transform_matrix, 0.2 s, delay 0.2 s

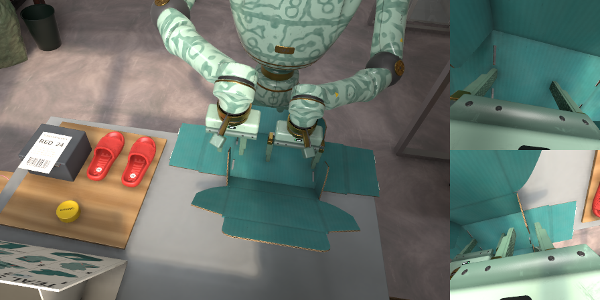R 572 -113 917, -9 0 -100, -2 -100 0, 40. L 501 45 815, 0 0 -100, -2 -100 0, 110. Base. Camera 1115 -77 1557, -64 -6 -77, -14 99 4
right matrix: 0.996 -0.019 -0.089 0.572 -0.020 -1.000 -0.002 -0.113 -0.089 0.004 -0.996 0.917; gripper: 0.040
left matrix: 1.000 -0.021 0.004 0.501 -0.021 -1.000 0.001 0.045 0.004 -0.001 -1.000 0.815; gripper: 0.110
base: 0.000 0.000 0.000

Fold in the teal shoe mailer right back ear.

right matrix: 0.996 -0.018 -0.091 0.575 -0.019 -1.000 -0.001 -0.115 -0.091 0.003 -0.996 0.876
left matrix: 1.000 -0.019 -0.001 0.500 -0.019 -1.000 0.006 0.046 -0.001 -0.006 -1.000 0.802
